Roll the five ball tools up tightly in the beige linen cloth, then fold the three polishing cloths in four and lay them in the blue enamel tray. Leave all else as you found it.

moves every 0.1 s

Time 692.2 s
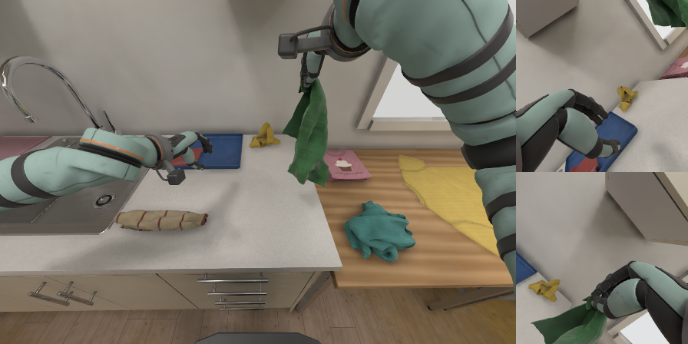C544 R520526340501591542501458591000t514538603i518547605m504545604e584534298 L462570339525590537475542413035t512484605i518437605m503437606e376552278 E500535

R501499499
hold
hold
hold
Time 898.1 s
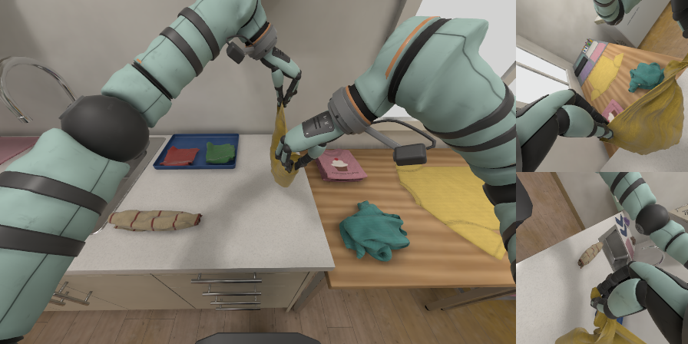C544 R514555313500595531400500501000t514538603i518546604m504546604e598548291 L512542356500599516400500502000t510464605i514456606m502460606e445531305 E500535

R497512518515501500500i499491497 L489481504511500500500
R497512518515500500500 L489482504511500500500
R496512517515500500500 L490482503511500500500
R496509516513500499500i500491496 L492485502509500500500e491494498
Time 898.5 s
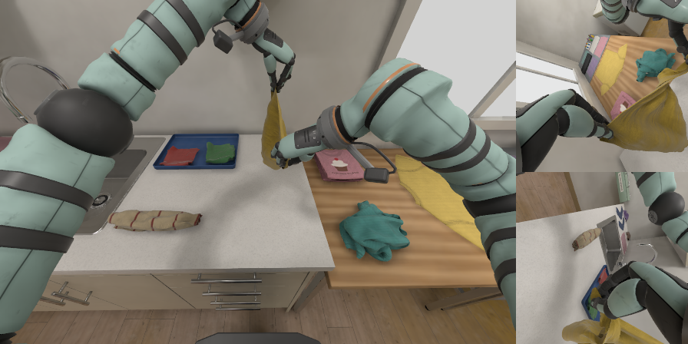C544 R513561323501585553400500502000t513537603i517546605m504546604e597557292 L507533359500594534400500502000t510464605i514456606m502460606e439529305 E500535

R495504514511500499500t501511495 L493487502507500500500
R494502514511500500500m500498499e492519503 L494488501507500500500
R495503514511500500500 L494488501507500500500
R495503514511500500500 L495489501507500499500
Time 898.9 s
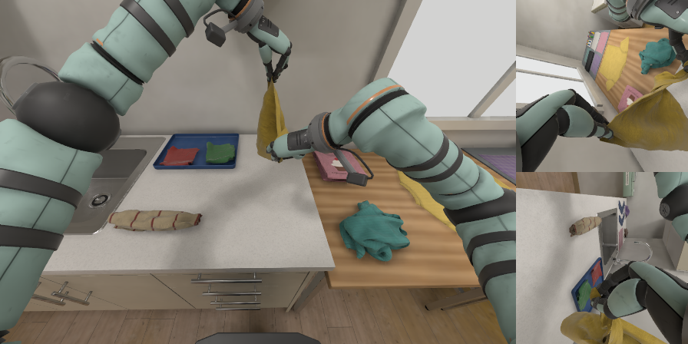C544 R511562331501575566400500501000t514537603i518546605m504546603e595564293 L505529361501590544400500502000t510465605i514456606m502460605e436527304 E500535

R495503514510500500500 L495489501507500500500
R495503514510500500500 L495489501506500500500
R495503514511501500500 L495488501507500500500
R495503514511501500500 L495488501507500500500
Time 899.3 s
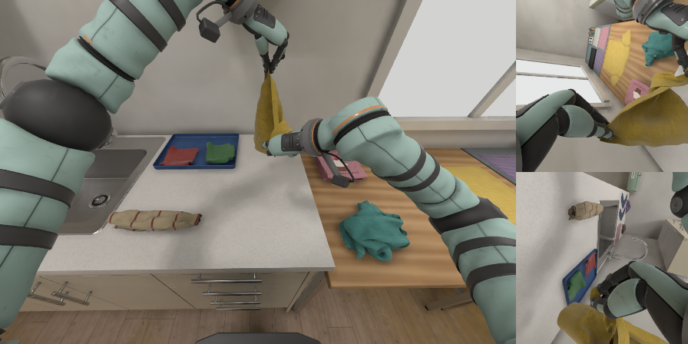C544 R509564338501563578400500502000t514537603i518546605m504546603e592571293 L503524363501584554400500502000t511465605i514456606m502460605e434526304 E500535

R495503513509500500500 L495489500506500500500
R497501508506500500500 L496493499504500500500
hold
R499499499
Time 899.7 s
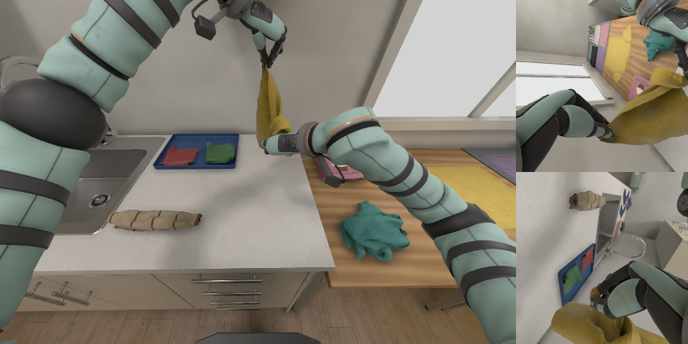C544 R508564342501557582400500502000t513537603i518546605m504546603e590575293 L502522363501582557400500502000t510465605i514456606m502460605e432526304 E500535

hold
hold
Rt501509496i499492497m500498500
Rt500502499i499497499m500500501
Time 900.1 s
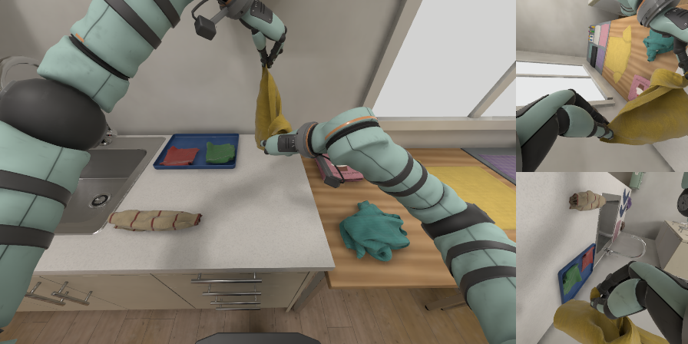C544 R508564342501557582400500502000t513537603i518546605m504546603e590575293 L502522363501582557400500502000t510465605i514456606m502460605e432526304 E500535

Rt499492501i500504500m500505501
Rt500490502i500506501m500506502
Rt500491502i500506501
Rt500496501i500502501m500502501
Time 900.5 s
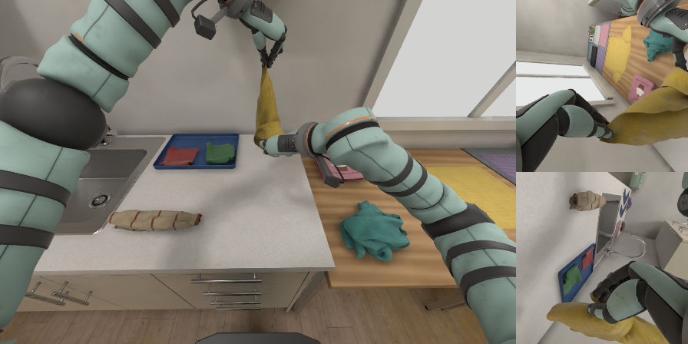C544 R508564342501557582400500502011t513527605i518552605m504552605e590575293 L502522363501582557400500502000t510465605i514456606m502460605e432526304 E500535

Rt500495500i500504500m500504500
Rt500497500m500503500
hold
Rt500500499i500499500m500499500
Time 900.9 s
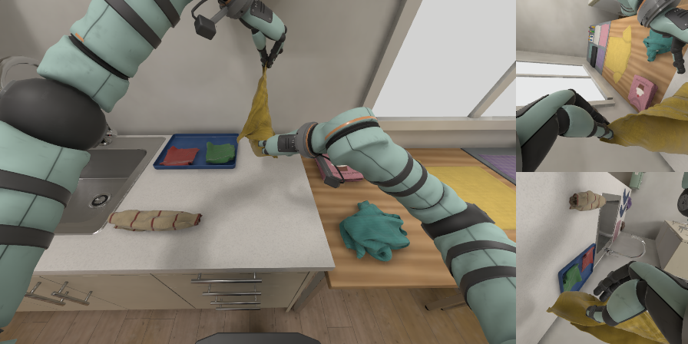C544 R508564342501557582400500502017t512524605i518555605m504554605e590575293 L502522363501582557400500502000t510465605i514456606m502460605e432526303 E500535

Rt500497500i500503500m500503500
hold
Rt500497500
Rt500499500i499500500m499500500
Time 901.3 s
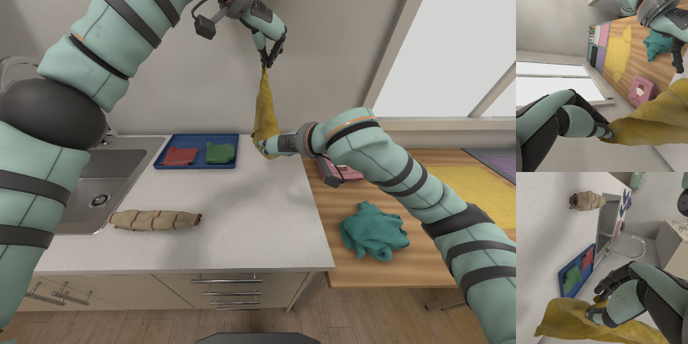C544 R508564342501557582400500502023t512522604i518557605m504557605e590575293 L502522363501582557400500502000t510465605i514456606m502460605e432526303 E500535

Rt500496500i500504500m500504500
hold
hold
Ri500501500m500501500
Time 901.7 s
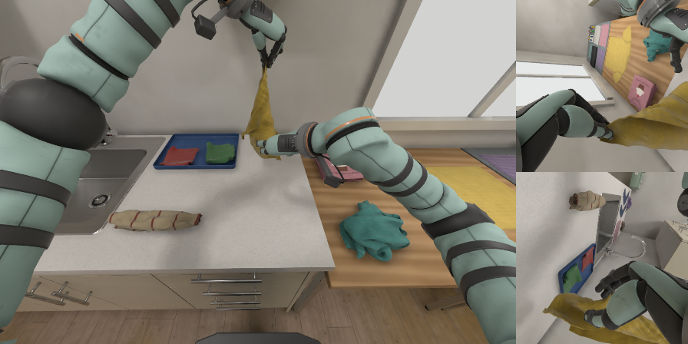C544 R508564342501557582400500502030t512518605i518561605m504561605e590575293 L502522363501582557400500502000t510465605i514456606m502460605e432526303 E500535

R500498497
R501497495
R502496493
R503496493
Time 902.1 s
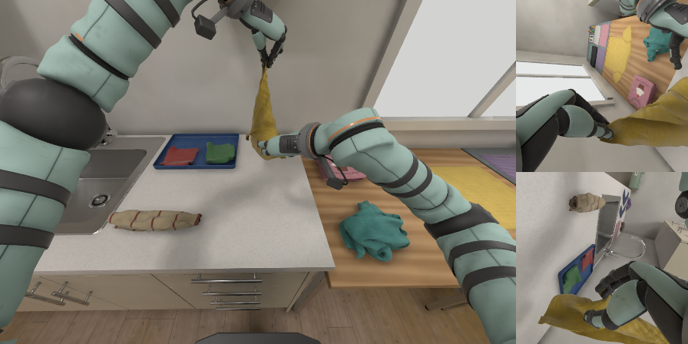C544 R509564340501557582400500502030t512518605i518561605m503561605e591575292 L502522363501582557400500502000t510465605i514456606m502460605e432526303 E500535

R502497495
hold
hold
hold
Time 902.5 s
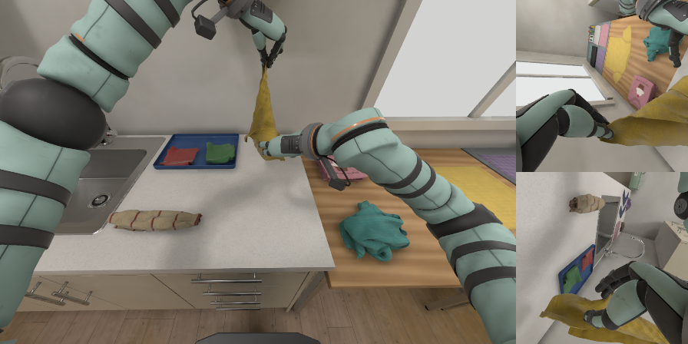C544 R509563339501557582400500502030t512518605i518561605m503561605e592574292 L502522363501582557400500502000t510465605i514456606m502460605e432526304 E500535

hold
hold
R498498499
hold
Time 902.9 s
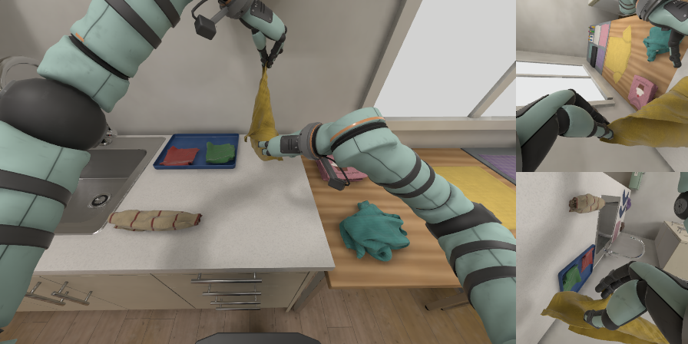C544 R509563339501557582400500502030t512518605i518561605m503561605e591574292 L502522363501582557400500502000t510465605i514456606m502460605e432526304 E500535

hold
hold
hold
hold
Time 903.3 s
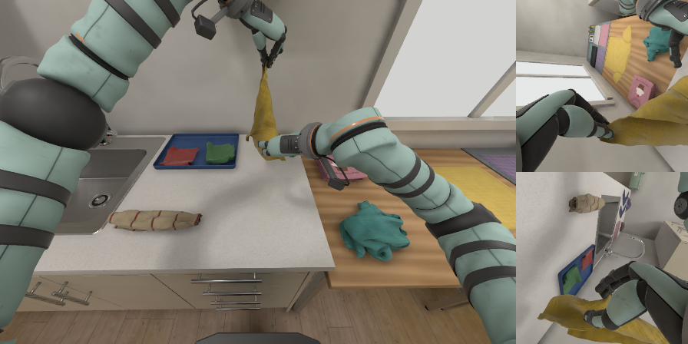C544 R509563339501557582400500502030t512518605i518561605m503561605e591574292 L502522363501582557400500502000t510465605i514456606m502460605e432526303 E500535

hold
hold
hold
hold
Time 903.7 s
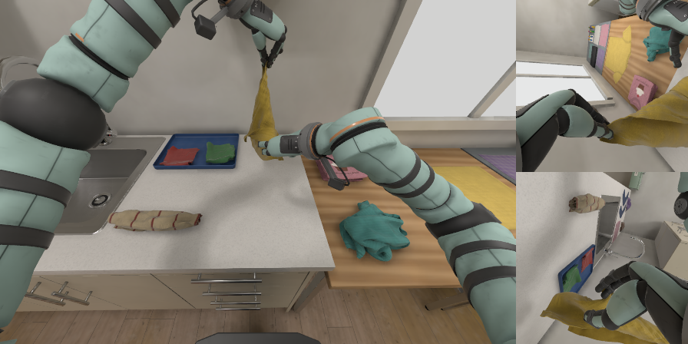C544 R509563339501557582400500502030t512518605i518561605m503561605e591574292 L502522363501582557400500502000t510465605i514456606m502460605e432526304 E500535

hold
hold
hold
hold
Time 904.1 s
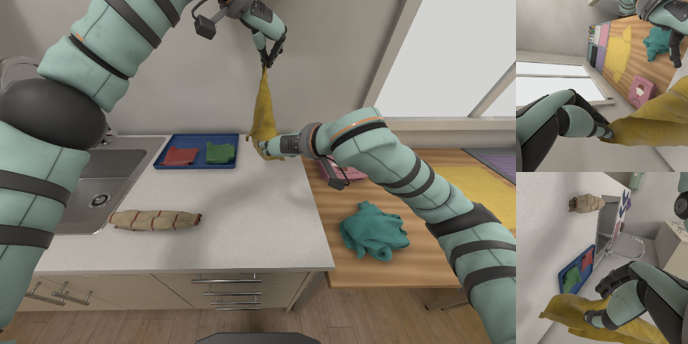C544 R509563339501557582400500502030t512518605i518561605m503561605e591574292 L502522363501582557400500502000t510465605i514456606m502460605e432526304 E500535

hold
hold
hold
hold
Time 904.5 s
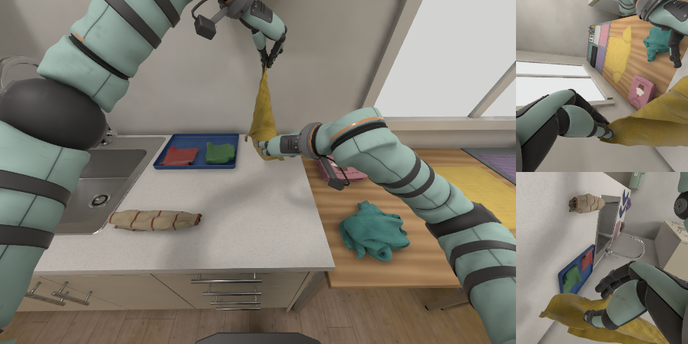C544 R509563339501557582400500502030t512518605i518561605m503561605e591574292 L502522363501582557400500502000t510465605i514456606m502460605e432526304 E500535

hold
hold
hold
R506496492e505502496
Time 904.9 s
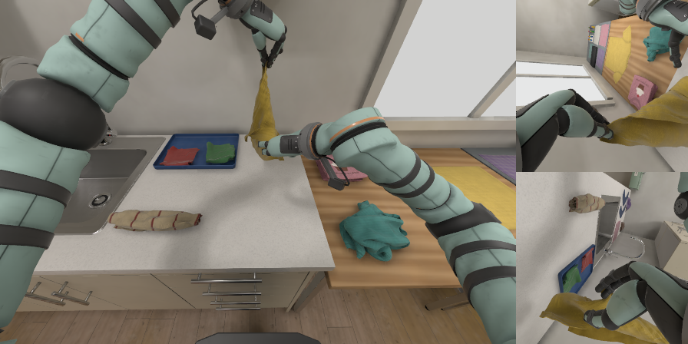C544 R509563339501557582400500502030t512518605i518561605m503561605e591574292 L502522363501582557400500502000t510465605i514456606m502460605e432526304 E500535

R513494485e512500492
R517493483e516497491 L500498498
R517493483
R516493484
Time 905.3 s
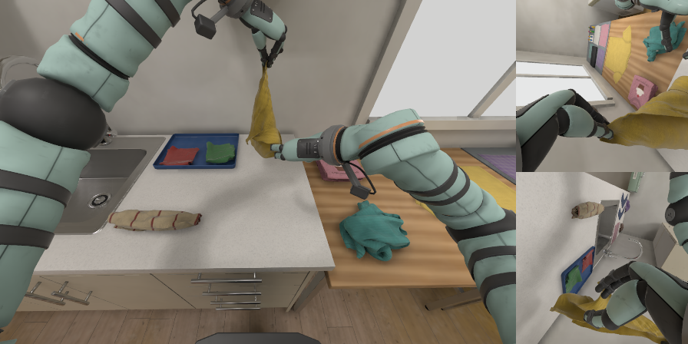C544 R515561332501557582400500502030t512518605i518561605m503561605e598573288 L502522363501582557400500502000t510465605i514456606m502460605e432526304 E500535

R516493484
R516494484
R515494485
R508496490
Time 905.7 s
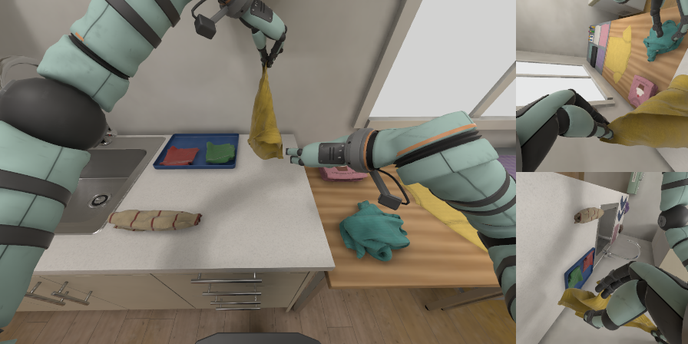C544 R523559325501557582400500502030t512518605i518561605m503561605e606570282 L502522363501582557400500502000t510465605i514456606m502460605e432526304 E500535

hold
R499498499
hold
hold
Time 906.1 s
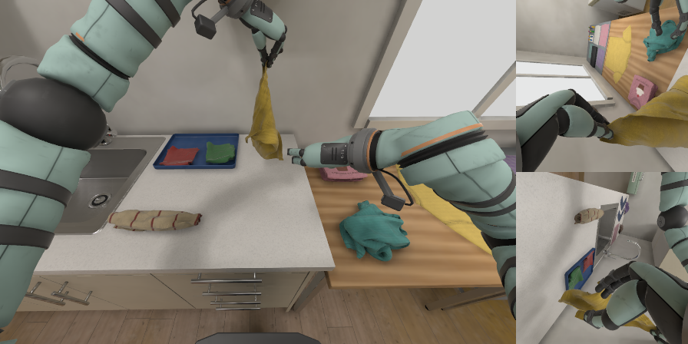C544 R523559325501557582400500502030t512518605i518561605m503561605e607569282 L502522363501582557400500502000t510465605i514456606m502460605e432526303 E500535

hold
hold
hold
hold
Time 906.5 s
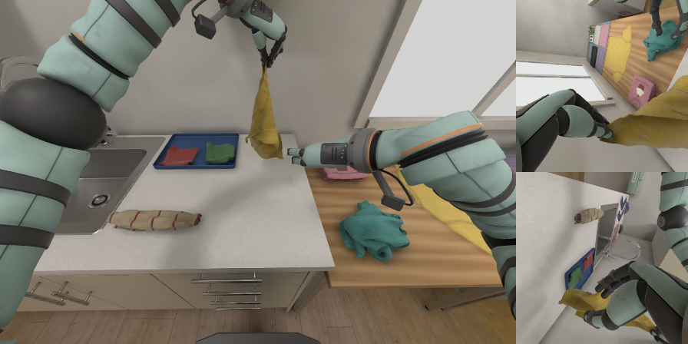C544 R523558325501557582400500502030t512518605i518561605m503561605e607569282 L502522363501582557400500502000t510465605i514456606m502460605e432526304 E500535

hold
hold
hold
hold
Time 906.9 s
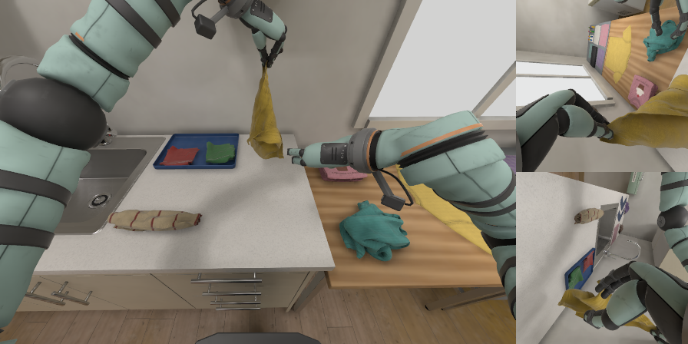C544 R523559325501557582400500502030t512518605i518561605m503561605e607569282 L502522363501582557400500502000t510465605i514456606m502460605e432526304 E500535

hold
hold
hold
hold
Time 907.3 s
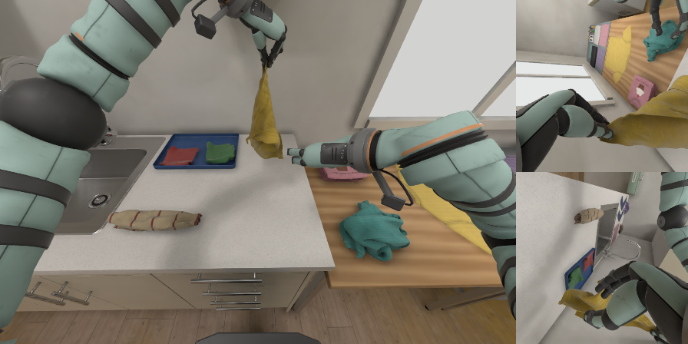C544 R523559325501557582400500502030t512518605i518561605m503561605e607569282 L502522363501582557400500502000t510465605i514456606m502460605e432526304 E500535

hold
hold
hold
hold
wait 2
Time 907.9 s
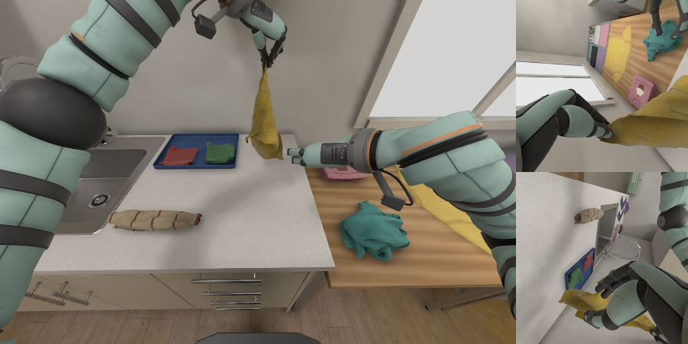C544 R523559325501557582400500502030t512518605i518561605m503561605e607569282 L502522363501582557400500502000t510465605i514456606m502460605e432526304 E500535

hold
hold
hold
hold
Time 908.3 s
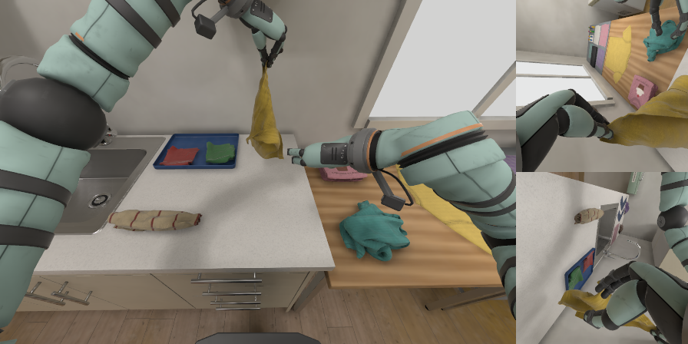C544 R523559325501557582400500502030t512518605i518561605m503561605e607569282 L502522363501582557400500502000t510465605i514456606m502460605e432526304 E500535

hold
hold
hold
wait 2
L499498499500494496500
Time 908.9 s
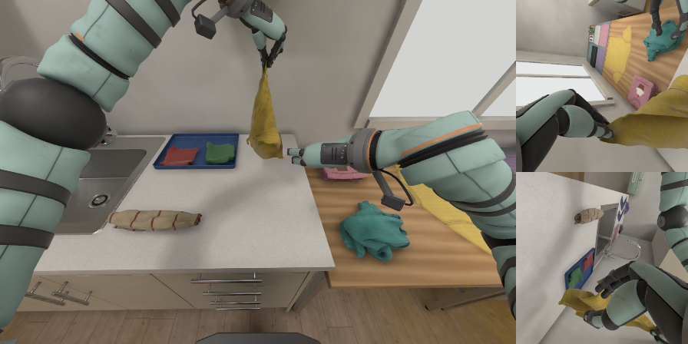C544 R523559325501557582400500502030t512518605i518561605m503561605e607569282 L502522363501582557400501500000t510465605i514456606m502460605e432526304 E500535

L500498499499488492500
L500499499499487492500
L500499499499487492500
L500498499499487491500
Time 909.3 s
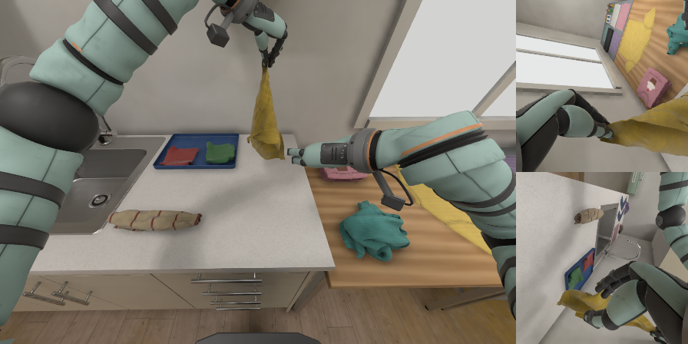C544 R523559325501557582400500502030t512518605i518561605m503561605e607569282 L503522363500583556403513480000t511465606i514456606m502461605e429527304 E500535

L500498499499486491500
L500499499499486492500
L500498499499487492500
L500498499499487492500
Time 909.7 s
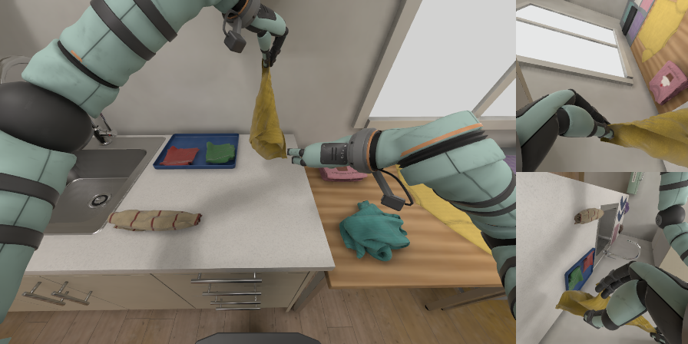C544 R523559325501557582400500502030t512518605i518561605m503561605e607569282 L503522364499584554412524460000t511465606i514456606m503461605e426527303 E500535

L500498499499486492500
L500499499499486491500
L500499499499487491500
L500498499499487492500
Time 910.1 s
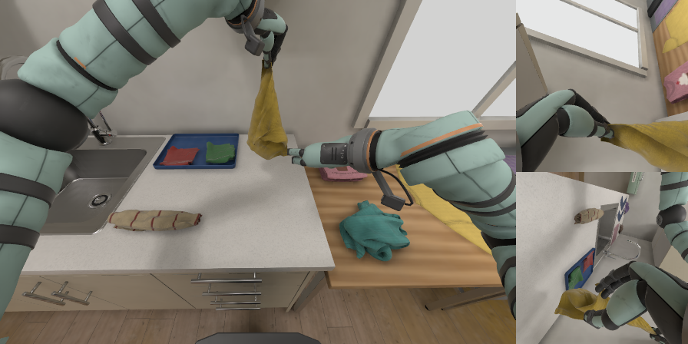C544 R523559325501557582400500502030t512518605i518561605m503561605e607569282 L503522364499585552426534442000t512465606i514456606m503461605e426526303 E500535

L500498499499486492500
L500498499499486492500
L500499499499487492500
L501498499499487492500
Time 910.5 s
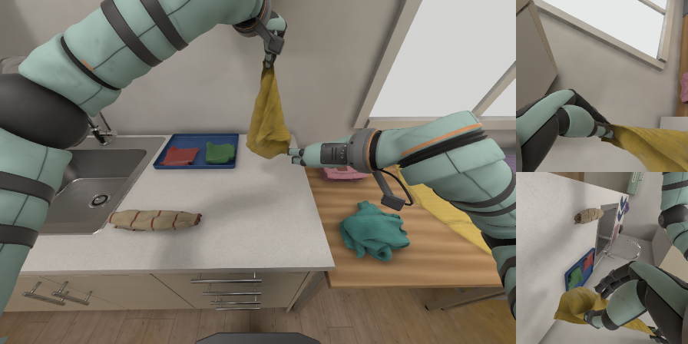C544 R523559325501557582400500502030t512518605i518561605m503561605e607569282 L504522364499587550445541428000t512465606i514456606m503462605e427525303 E500535

L500498499499486492500
L500498499499486492500
L500498499500487492500
L500499499499487492500
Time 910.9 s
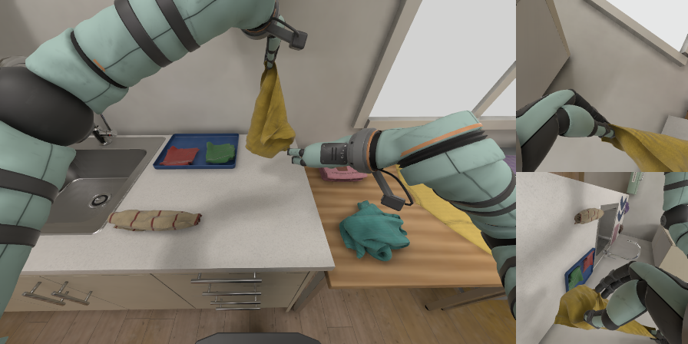C544 R523559325501557582400500502030t512518605i518561605m503561605e607569282 L504522364499587549466546418000t513465606i514456606m503463605e430523302 E500535

L500499499499486491500
L500498499499486491500
L500498499499487493500
L499498499500492496500
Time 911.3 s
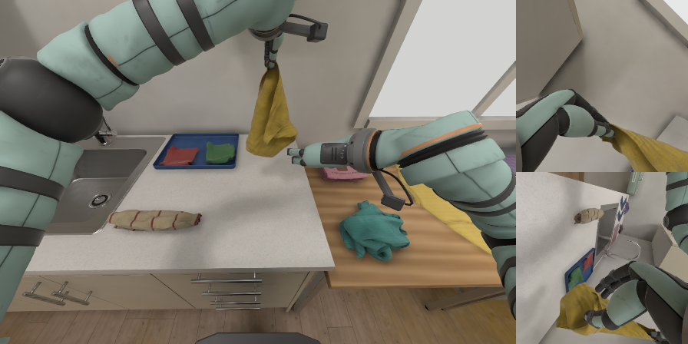C544 R523559325501557582400500502030t512518605i518561605m503561605e607569282 L505522365500588547489547412000t514465606i514456606m503463604e435521302 E500535

hold
hold
hold
hold
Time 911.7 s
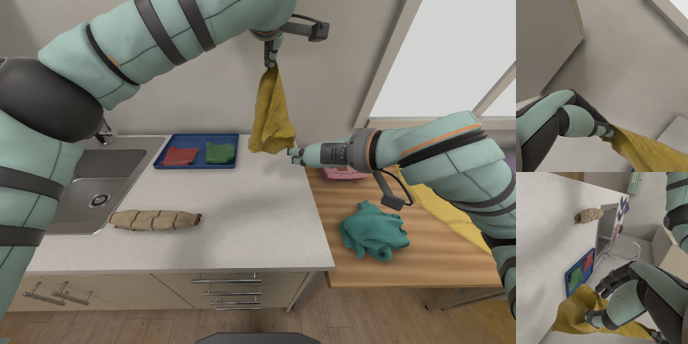C544 R523559325501557582400500502030t512518605i518561605m503561605e607569282 L505522365500588547490547412000t514465606i514456606m503463604e435521302 E500535

hold
hold
hold
hold
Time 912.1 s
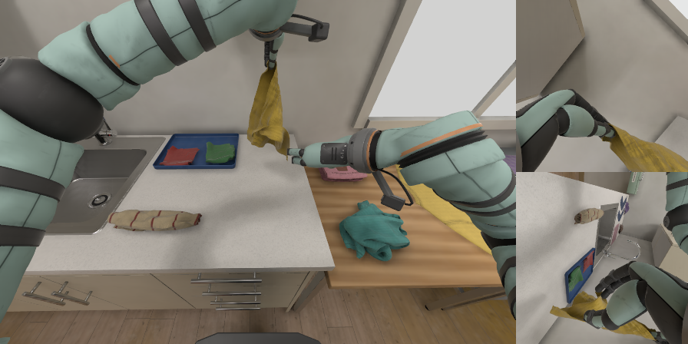C544 R523559325501557582400500502030t512518605i518561605m503561605e607569282 L505522365500588547490547412000t514465606i514456606m503463604e435521302 E500535

hold
hold
hold
hold
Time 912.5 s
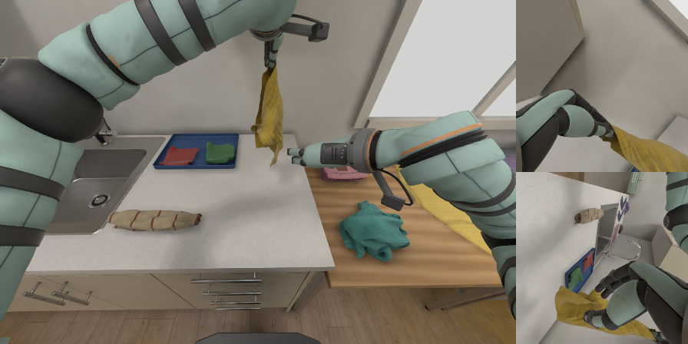C544 R523559325501557582400500502030t512518605i518561605m503561605e607569282 L505522365500588547490547412000t514465606i514456606m503463604e435521302 E500535

L497499498
hold
L497498498
L498498498
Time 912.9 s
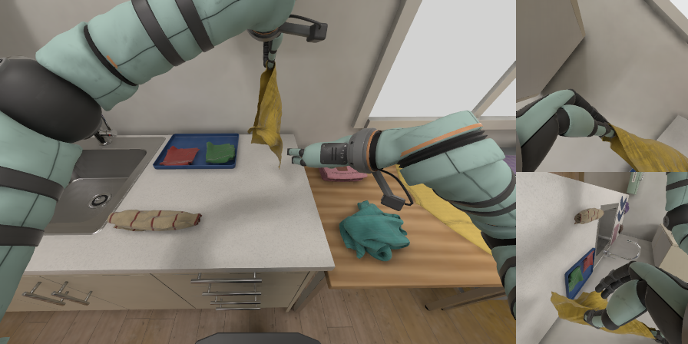C544 R523559325501557582400500502030t512518605i518561605m503561605e607569282 L504522364500588547490547412000t514465606i514456606m503463604e434521302 E500535

hold
hold
hold
hold
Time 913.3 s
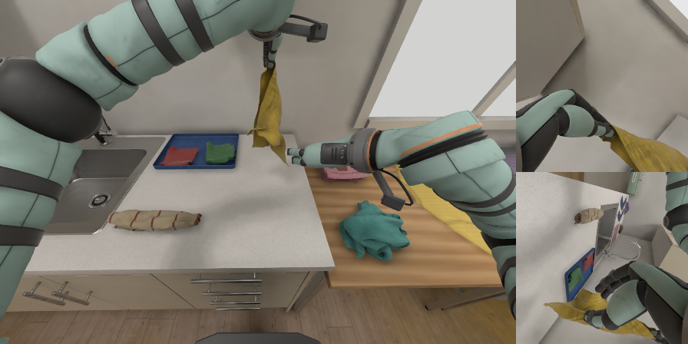C544 R523559325501557582400500502030t512518605i518561605m503561605e607569282 L504522364500588547490547412000t514465606i514456606m503463604e434521302 E500535

hold
hold
hold
hold
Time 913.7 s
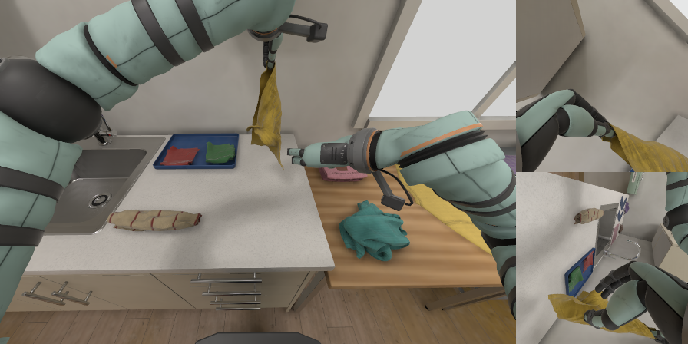C544 R523559325501557582400500502030t512518605i518561605m503561605e607569282 L504522364500588547490547412000t514465606i514456606m503463604e434521302 E500535

hold
hold
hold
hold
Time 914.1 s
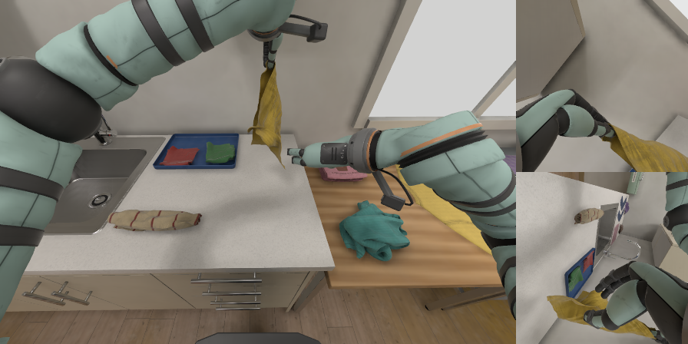C544 R523559325501557582400500502030t512518605i518561605m503561605e607569282 L504522364500588547490547412000t514465606i514456606m503463604e434521302 E500535

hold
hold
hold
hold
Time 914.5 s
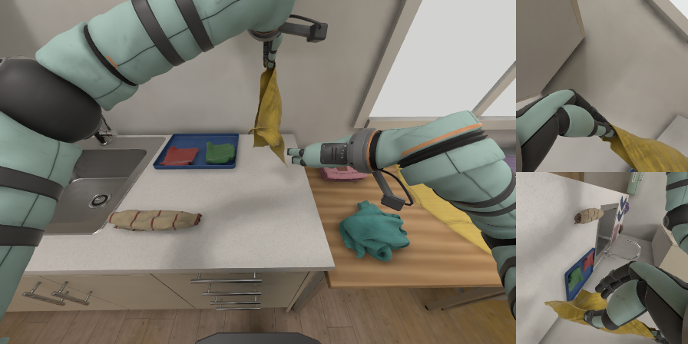C544 R523559325501557582400500502030t512518605i518561605m503561605e607569282 L504522364500588547490547412000t514465606i514456606m503463604e434521302 E500535

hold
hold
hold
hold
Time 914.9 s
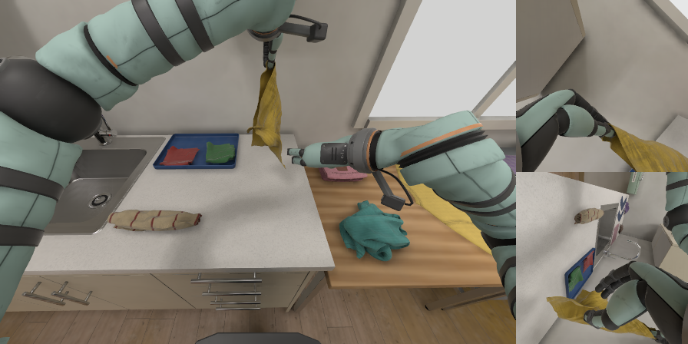C544 R523559325501557582400500502030t512518605i518561605m503561605e607569282 L504522364500588547490547412000t514465606i514456606m503463604e434521302 E500535

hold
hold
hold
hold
